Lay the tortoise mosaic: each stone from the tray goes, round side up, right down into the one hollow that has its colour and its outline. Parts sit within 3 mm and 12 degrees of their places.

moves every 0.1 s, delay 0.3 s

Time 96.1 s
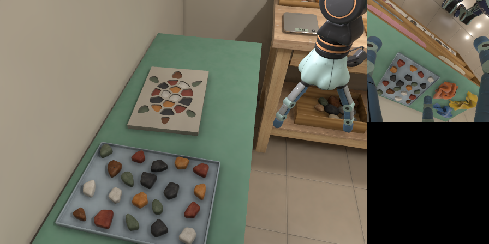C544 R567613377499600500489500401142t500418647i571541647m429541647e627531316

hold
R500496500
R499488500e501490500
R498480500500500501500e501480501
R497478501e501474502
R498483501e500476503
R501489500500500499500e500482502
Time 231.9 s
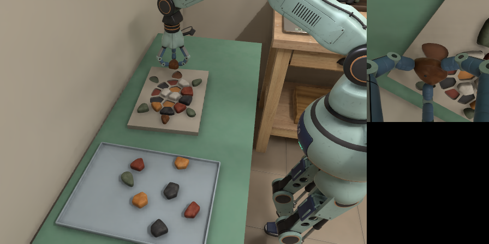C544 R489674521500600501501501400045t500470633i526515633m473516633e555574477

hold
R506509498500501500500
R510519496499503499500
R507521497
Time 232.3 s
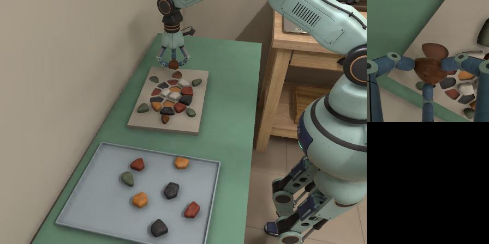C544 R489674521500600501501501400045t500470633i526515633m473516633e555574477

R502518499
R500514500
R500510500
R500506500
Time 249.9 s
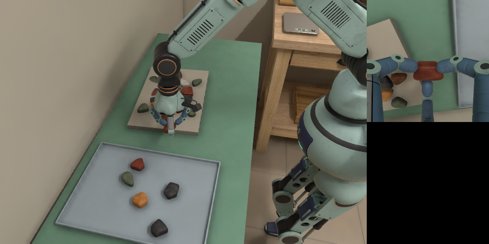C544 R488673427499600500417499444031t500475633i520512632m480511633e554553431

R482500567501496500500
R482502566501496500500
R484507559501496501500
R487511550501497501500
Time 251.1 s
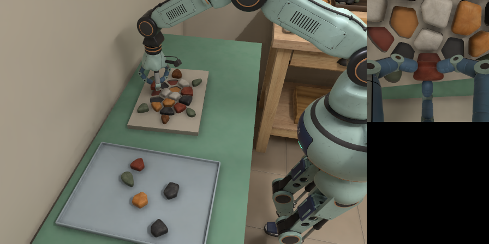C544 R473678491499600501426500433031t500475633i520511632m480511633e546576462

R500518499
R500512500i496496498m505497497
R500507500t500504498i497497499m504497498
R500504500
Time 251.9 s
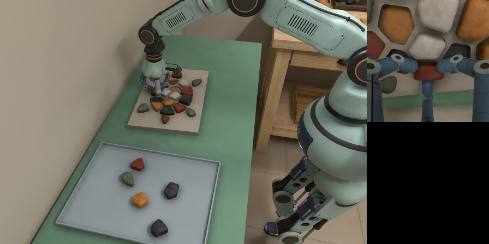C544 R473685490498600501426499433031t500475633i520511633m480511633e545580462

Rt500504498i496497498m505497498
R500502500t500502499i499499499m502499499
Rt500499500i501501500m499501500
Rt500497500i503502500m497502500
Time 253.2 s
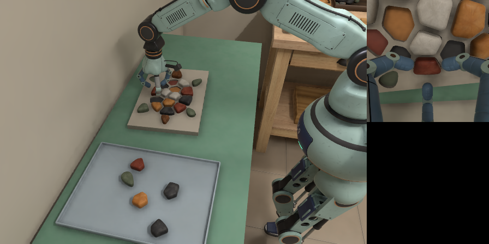C544 R472681489498600501425499433046t500469633i526516633m473515633e546577461

R491495438500512500500
R490497437499512500500
R491499437499512500500
R491501437499512500500
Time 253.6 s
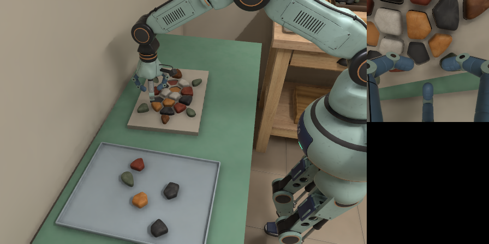C544 R470675474498600501419499441046t500469633i526516633m473515633e545572451

R490500436500512500500
R490500437500511500500
R490500436499511500500
R491501436499512500500
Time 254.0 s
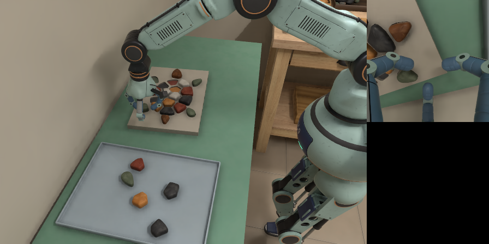C544 R465674444499600501409499459046t500469633i526516633m473516633e543571438

R490504437499512500500
R490508439499511500500
R491512446499510500500
R493514456500508500500
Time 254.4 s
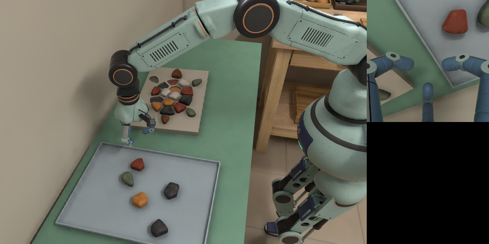C544 R460674416499600501403499476046t500469633i526516633m473516633e540577424

R496513472500505500500
R498509486499503501500
R499504495
hold
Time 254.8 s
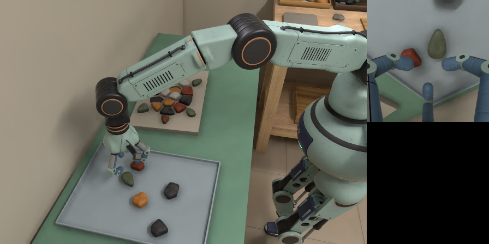C544 R456679392500600501400500491046t500469633i526516633m473516633e538591411

hold
hold
R501509500500499500500
R501516500500498500500
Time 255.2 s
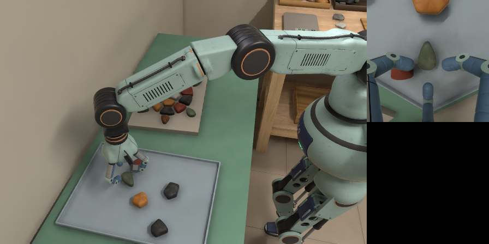C544 R456681389499600500400499493046t500469633i526516633m473515633e537594410

R501516500
R500510500
R500505500
hold
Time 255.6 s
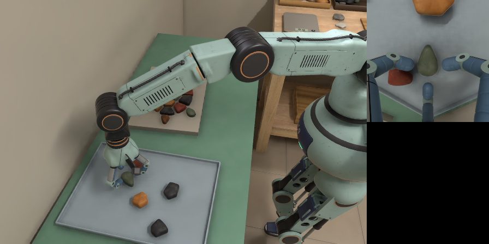C544 R456685389499600500400499492046t500469633i526516633m473516633e537596409

hold
Rt500504500i496497500m504497500
hold
Rt500503500i496497500m504497500
Rt500505500i496498500m505497500
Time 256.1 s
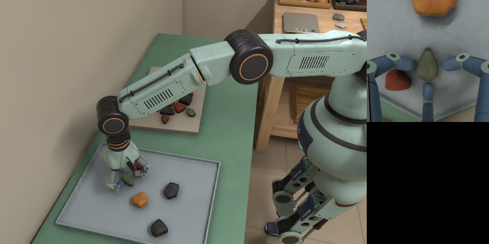C544 R456688389499600500400499492046t500469633i526516633m474515633e537597409

Rt500505500i496498500m505498500
Ri496498500m505498500
Rt500499500i499500500m501500500
Rt500501499i497498498m503498498
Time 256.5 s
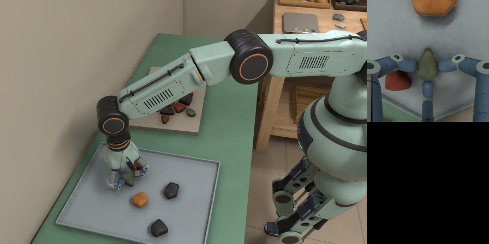C544 R456688389499600500400499491034t500475633i522512633m479512633e537597409

Rt500502498i495497497m505497497
hold
Rt500504498i494496497
R500499500
R500498500m505497498
R500495500i493496496m506497497
R500490500i494496497m505497498
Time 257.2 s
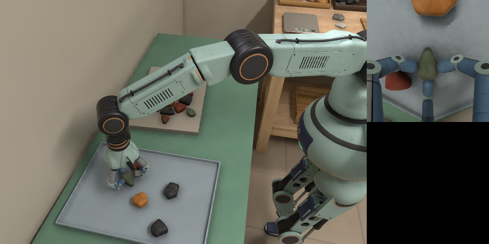C544 R456687389499600500400499492031t500475632i521512633m481511632e537597409

R500485500
R500483500
R501484503
R501486505i494495496m505497497
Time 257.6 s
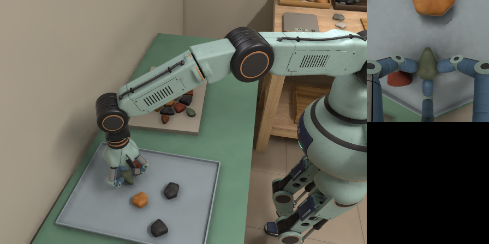C544 R456684389499600500400499491031t500475633i520512633m481511633e537596409

R500492504500500499500t500505497i493495495m506496496
Rt500506497i492494495m507496496
hold
hold
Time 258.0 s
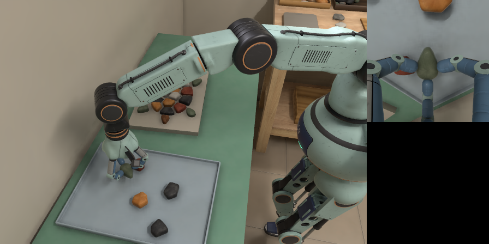C544 R456678390499600500400499491031t500475633i520512633m481511633e538591410

R501493504
R501486510
R502487524
R503493540
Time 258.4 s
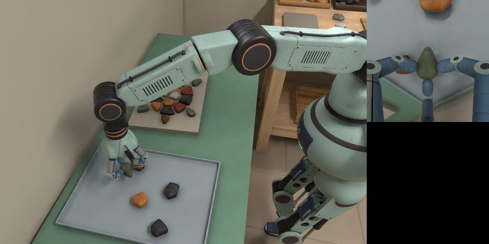C544 R456678390500600500400500491031t500475633i520512633m481510633e538592410

R504496554
R505498562
R505500566501501500500
R505500566
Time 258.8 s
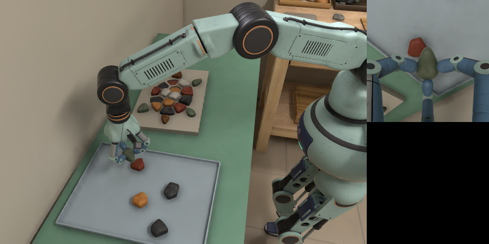C544 R457673403500600500400500491031t500475633i520512633m481510633e539584416

R505500565
R504499566
R505500566
R505500566
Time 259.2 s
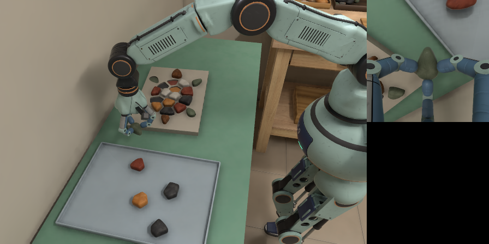C544 R460673431499600501400500492031t500475633i520512633m481510633e540577430

R505500564i493493495m506496496
R504500565
R504500565
R505500566500501501500
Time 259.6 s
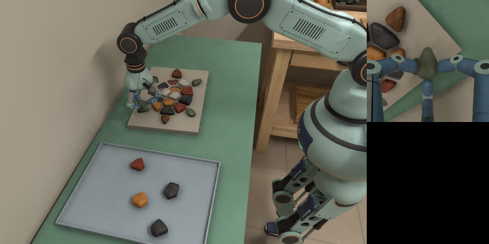C544 R462673456500600501400500492031t500475633i520512633m481510633e542576444

R505501565
R505502564
R503507556501500500500
R503511547
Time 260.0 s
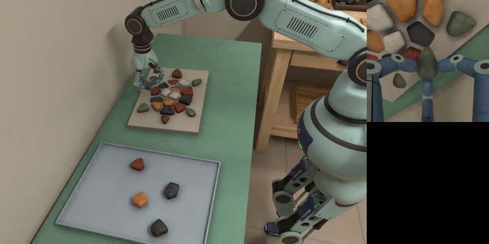C544 R465673488499600500400499493031t500475633i521511633m481510633e543581459

R502511530
R501508515
R500504505
hold
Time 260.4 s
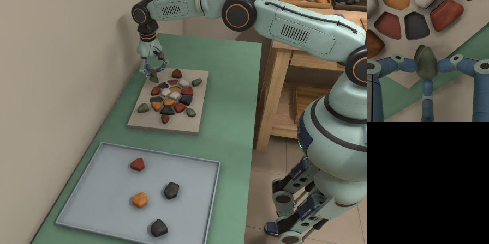C544 R467676509499600500400499493031t500475633i521511633m481510633e544596471

hold
R500510500500501500500
R501518500500502500500m505496497
R501518500
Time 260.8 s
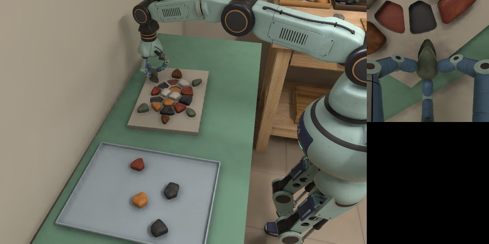C544 R467678513499600501400499493031t500475633i521511633m481510633e544601474

R500511500
R500507500
R500504500
hold
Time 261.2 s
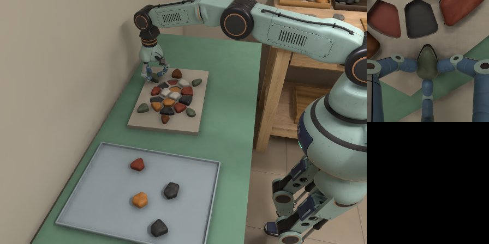C544 R467684513499600501400499495031t500475633i521511633m481510633e544603474

hold
R500501500t500503499i496497498m502498499
R500502500t500499500i499500500m501500500
R500501500t500498500i502501500m498501500
R500500500t500495500i504502500m496502500
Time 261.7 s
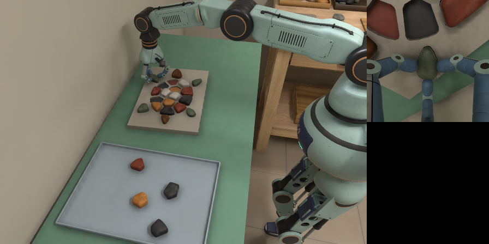C544 R467686513499600501400499495031t500475633i521511633m481510633e544605474

R500498500t500492501i508505500m490506500
R500494500t500495500i506504500
R500487498m494504500
R501480493
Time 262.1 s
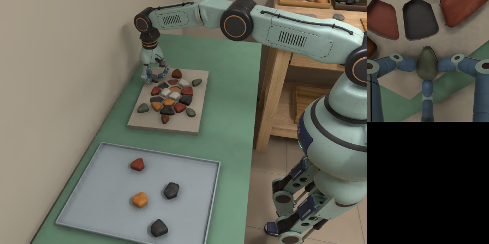C544 R467686513499600501400499495034t500473633i522512633m480511633e544605474

R502479480500502500500
R504481466500503500500
R506485450500504500500
R507488440500505500500
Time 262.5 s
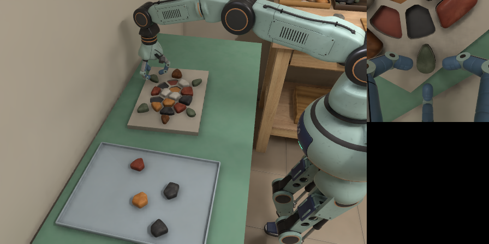C544 R468679511499600501400499495048t500468633i528516633m472516633e544599473

R507492435500505500500
R507495434499505499500
R508498433499505499500
R507499434499506500500
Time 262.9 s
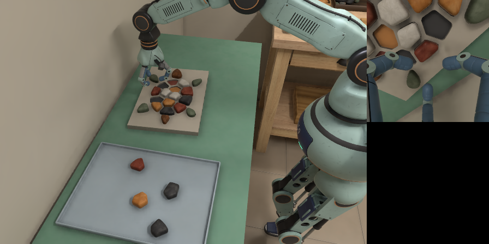C544 R470674489498600502400498502049t500468633i528516633m472516633e546578462

R507500434499506500500
R507500435500505499500
R507500434500505499500
R507500434499505500500
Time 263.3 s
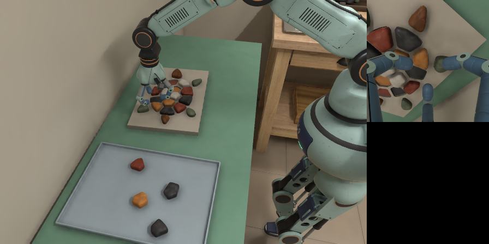C544 R472673460498600501401498510049t500468633i528516633m472516633e547566447

R507500433499505500500
R508500434499505500500
R507500435499505500500
R507500435499506500500
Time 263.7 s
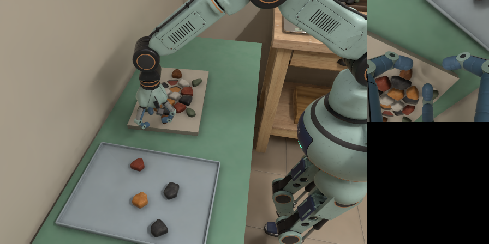C544 R475673431499600501402499518049t500468633i528516633m472516633e548562433

R507500435500506500500
R507500434500505500500
R507500434499505500500
R507501434499505500500
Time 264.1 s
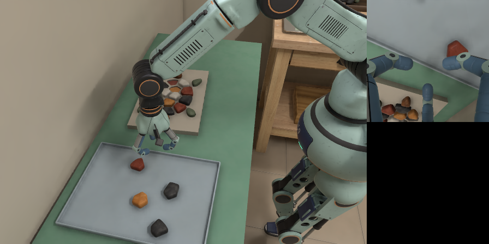C544 R478673402499600501404499526049t500468633i528516633m472516633e549561419

R507503435499505500500
R507508435499505500500
R506512442499505500500
R505514452499504500500
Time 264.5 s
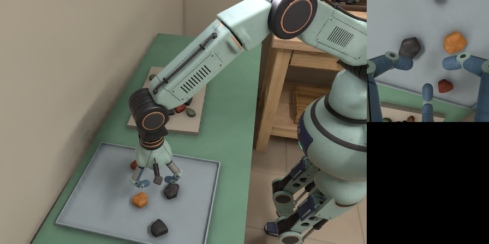C544 R480673373499600501406499534049t500468633i528516633m472516633e550566404

R503512470
R501509485500501500500
R501505494
hold
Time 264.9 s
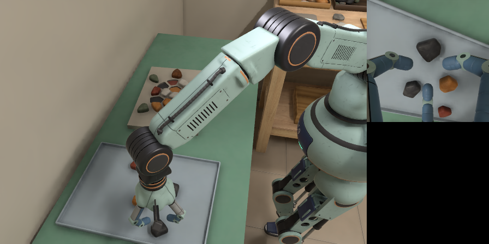C544 R483678350500600501408499540049t500468633i528516633m472516633e550576391

hold
hold
hold
R499510501499500500500t500499502i503502504m497502504
R498520501t500498503
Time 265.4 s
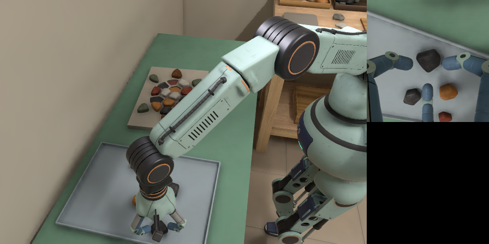C544 R483680347500600501408499540049t500468633i528516633m472516633e550579388

R498520500
R499513500
hold
hold
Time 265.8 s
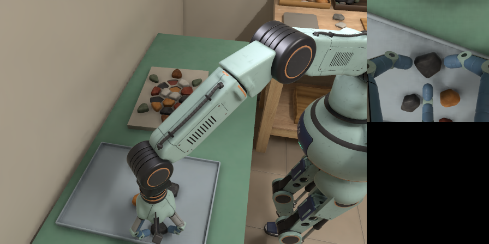C544 R482685348500600500408500540054t500466635i531517636m469518636e549582388

R500500500
hold
Rt500503499i496498496m505497496
Rt500506497
Ri496498496m505497497
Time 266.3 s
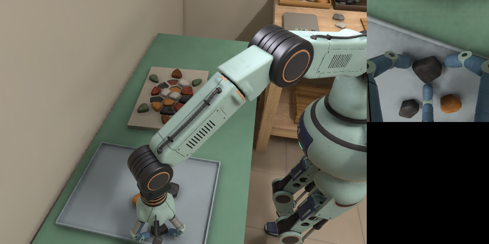C544 R482687348500600500408500540055t500466636i531518637m469518637e548584388

Rt500502498i496498499m504498499
Ri496498499m505497499
Ri495497500m501500500
Rt500498501i499499500m501500500
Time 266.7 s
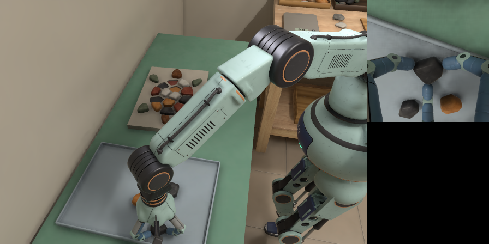C544 R482687348500600500408500540045t500471634i528516633m473515633e548584388

Rt500500501i495497497m505498497
Rt500501500m506497497
R500499500t500504497i493496497m508496497
R500498500
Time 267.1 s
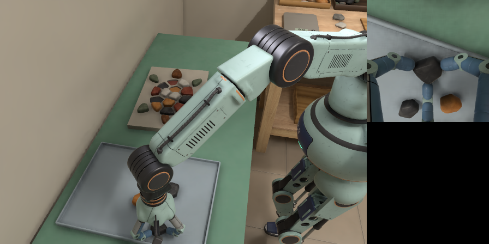C544 R482687348500600500408500540043t500470633i525514633m475514633e548584388

R500495500
R500490500t500505498i492497497m507495497
R500486500
R500483500t500506498i491496496m508494496
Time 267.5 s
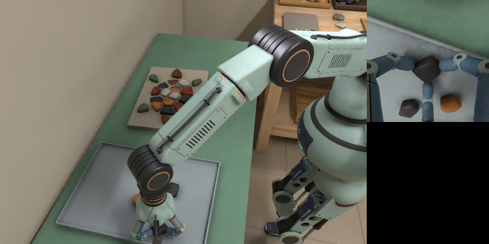C544 R482687348500600500408500540041t500470633i524513632m477514632e549584388

R500483502
R500487505t500507497i489496495m510493495
R500493504
Rt500508496i488495494m511492493
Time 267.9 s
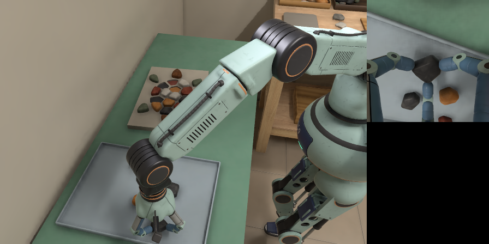C544 R482681348500600500408500540040t500470633i524513633m477514633e550580389

R500500500t500509496i487494493m512492492
hold
R500499501
R500493504500499500500
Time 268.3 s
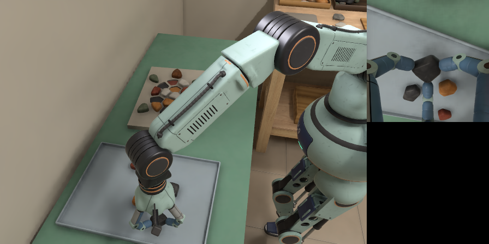C544 R482678349500600500408500540040t500470633i524513633m476514633e550578390

R500487510500497500500
R499488524500492500500
R498492539500488500500
R497496553500484500500
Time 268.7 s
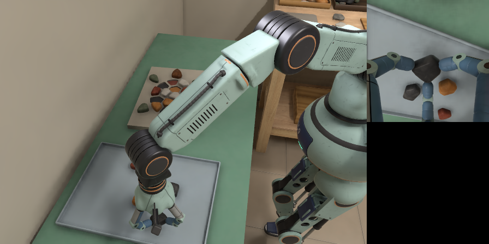C544 R482677350500600500408500540040t500470633i524513633m477514633e550577390

R497499562500482499500
R498500566500481499500
R498500565500480500500
R497499566500480500500
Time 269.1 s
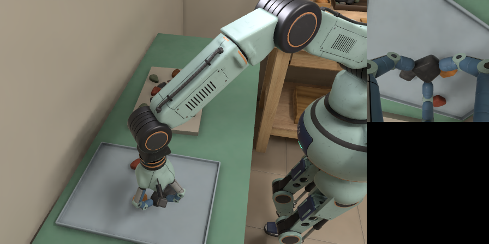C544 R482673365499600500403499524040t500470633i524512633m477514633e551568399

R497499566501480500500
R497500565501480500500
R498500564501480500500
R497500565500480500500
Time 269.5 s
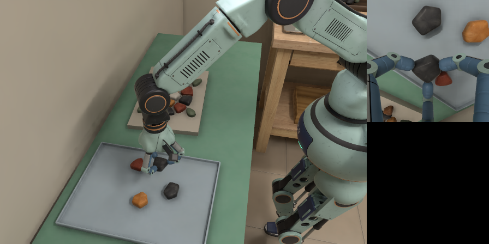C544 R481673394499600499400499495040t500470633i524512633m477514633e551561413

R497499566500480500500t500508496i486495493m512491492
R497500565501481500500
R497500564501481500500
R497500565501480500500
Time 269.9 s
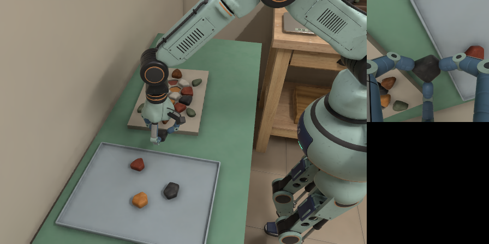C544 R480673422499600499406499465040t500470633i524512633m477514633e551558428

R497499565500480500500
R497500565500480500500
R497500565501480500500
R497501564501480500500
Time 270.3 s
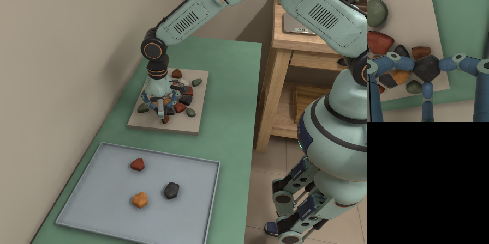C544 R479673447499600499418499442040t500469633i524512633m476513633e550560442

R497503563500481500500
R498507557500483500500
R498510546501486501500
R498510529501491501500
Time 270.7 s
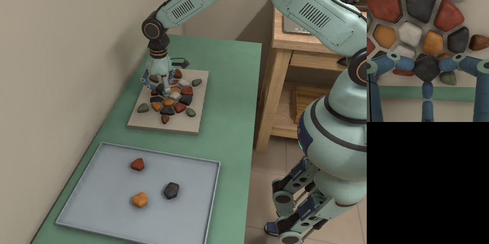C544 R479673479500600499442499418040t500469633i524512633m476513633e550566456

R499508514501496500500
R500504505
hold
R500500500500500501500t500508497i486496493m512490492
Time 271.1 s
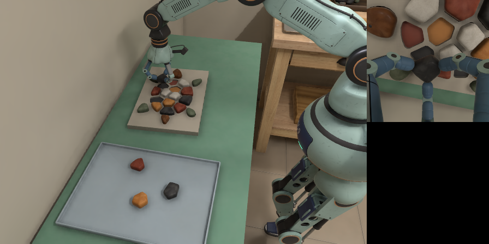C544 R478677499499600499460499408040t500469633i524512633m476513633e549575467

hold
hold
R500508499500499500500
R500515499
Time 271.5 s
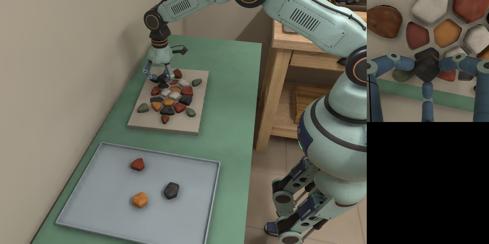C544 R478678501499600499461499408040t500469633i524512633m476513633e549576467

R500515500500499500500
R500511500
R500507500
R500504500
